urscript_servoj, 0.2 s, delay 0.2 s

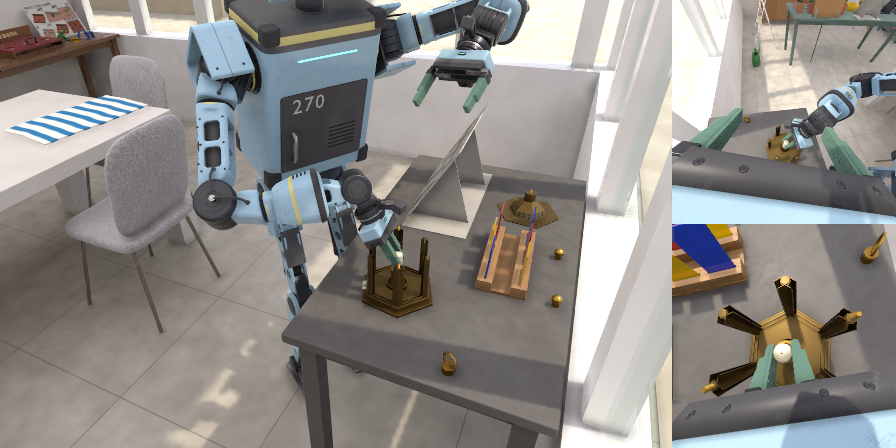R joints 55 26 -67 105 -146 72 30, 464 -35 102, 39 31 -87, 61 -79 0, 21. L joints 131 49 -107 113 -57 33 -25, 466 65 463, 27 -78 -57, -96 -25 -11, 110. Torso joints 497. Base. Camera 1179 -611 806, -72 42 -55, 52 85 -4
servoj([0.9561, 0.4486, -1.1608, 1.8281, -2.5455, 1.2588, 0.5261]) # right
rq_move(207) # right
servoj([2.2813, 0.8517, -1.8679, 1.9776, -0.9876, 0.5765, -0.4427]) # left
rq_move(0) # left
set_torso([0.497])
set_base([0.000, 0.000, 0.0000])

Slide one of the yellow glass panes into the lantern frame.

servoj([0.9563, 0.4488, -1.1606, 1.8290, -2.5452, 1.2595, 0.5264]) # right
rq_move(170) # right
servoj([2.2803, 0.8535, -1.8681, 1.9787, -0.9883, 0.5762, -0.4434]) # left
set_base([0.000, 0.000, -0.0002])
